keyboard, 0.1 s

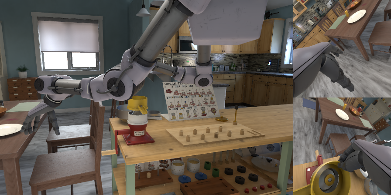R -93 211 1087, 13 99 -10, -88 16 45, 0, tips 15 41 124, 21 51 126, 5 51 124, -12 43 56, -28 40 51. L -414 295 789, 0 100 0, 97 0 -23, 96, tips 15 12 123, 26 -105 124, 5 -106 125, -16 -106 122, -40 -102 103. Base. Camera 1241, 0 19 98, 100 0 0

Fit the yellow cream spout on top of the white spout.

R> f9
